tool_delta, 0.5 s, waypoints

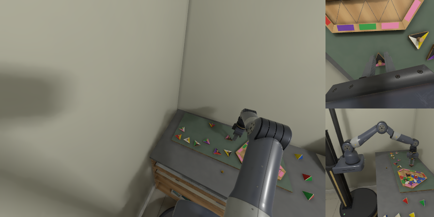R 534 702 477, 4 100 -5, -68 -1 -74, 24. Base. Camera 768, 0 66 75, 100 0 0

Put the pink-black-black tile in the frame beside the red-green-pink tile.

R468491507500492519500 B500500500
